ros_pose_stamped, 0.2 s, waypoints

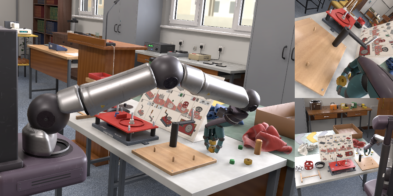R 653 -112 25, 0 0 -100, -1 100 0, 13, tips 15 27 124, 16 65 125, 6 44 68, -10 40 61, -21 40 55. Base. Camera -333 -917 489, 61 75 -23, 78 -62 8
pose: {position: {x: 0.6528, y: -0.1117, z: 0.0251}, orientation: {x: -0.004, y: 1.000, z: -0.002, w: 0.000}}
gripper: {position: 0.0126}
thumb: {thumb_x: 0.0153, thumb_y: 0.0268, thumb_z: 0.1240}
index: {index_x: 0.0163, index_y: 0.0651, index_z: 0.1254}
middle: {middle_x: 0.0062, middle_y: 0.0438, middle_z: 0.0685}
ring: {ring_x: -0.0096, ring_y: 0.0401, ring_z: 0.0607}
little: {little_x: -0.0208, little_y: 0.0402, little_z: 0.0550}
base: {forward: 0.0000, left: 0.0000, turn_left: 0.000}

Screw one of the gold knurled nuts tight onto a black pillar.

pose: {position: {x: 0.6057, y: -0.0863, z: 0.0510}, orientation: {x: -0.019, y: 1.000, z: -0.002, w: 0.000}}
gripper: {position: 0.0000}
thumb: {thumb_x: 0.0162, thumb_y: 0.0378, thumb_z: 0.1215}
index: {index_x: 0.0168, index_y: 0.0541, index_z: 0.1219}
middle: {middle_x: 0.0062, middle_y: 0.0438, middle_z: 0.0654}
ring: {ring_x: -0.0096, ring_y: 0.0401, ring_z: 0.0586}
little: {little_x: -0.0208, little_y: 0.0399, little_z: 0.0537}
base: {forward: -0.0001, left: 0.0001, turn_left: 0.000}
